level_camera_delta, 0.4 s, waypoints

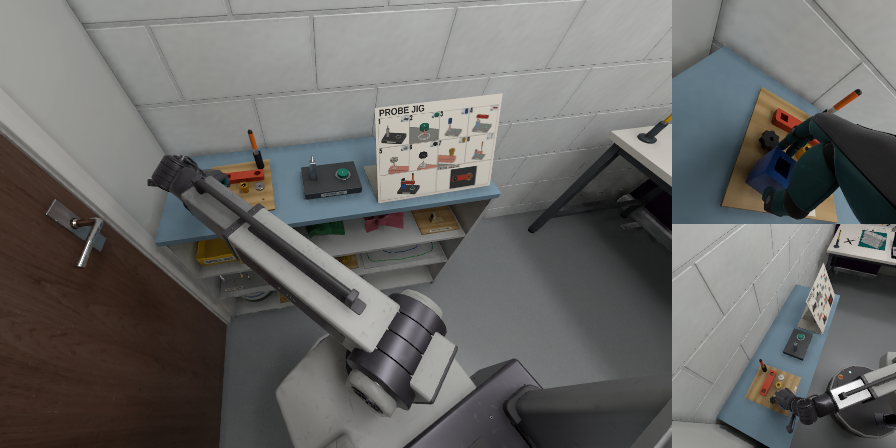R -383 626 569, 0 100 0, 10 0 100, 51, tips 15 14 122, 24 81 123, 7 80 123, -8 32 78, -18 32 70. Camera 690, 0 81 59, 100 0 0

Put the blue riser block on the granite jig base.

R500505500500500500485t500499500i500487500m500489500r500499499l500500501
